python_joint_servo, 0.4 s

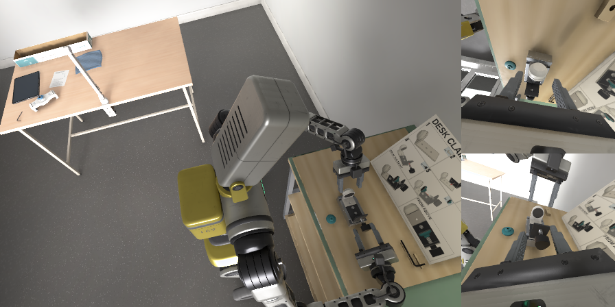R joints 12 27 -3 91 -77 84 -108, 433 -145 99, 10 97 -22, 86 2 50, 48. L joints 56 24 -57 97 -108 87 152, 447 14 110, 1 -42 -91, 100 3 0, 60. Torso joints 459. Base. Camera 42 -331 1106, 0 52 -86, 97 -20 -11
right.servo_j([0.213, 0.463, -0.056, 1.584, -1.346, 1.458, -1.880])
right.gripper.move(0.048)
left.servo_j([0.976, 0.420, -0.990, 1.698, -1.889, 1.518, 2.655])
left.gripper.move(0.060)
torso.move(0.459)
base.move(0.000, 0.000, 0.000)

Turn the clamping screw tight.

right.servo_j([0.226, 0.458, -0.065, 1.556, -1.352, 1.459, -1.895])
left.servo_j([0.968, 0.410, -0.999, 1.687, -1.900, 1.507, 2.652])
base.move(0.000, 0.000, 0.001)
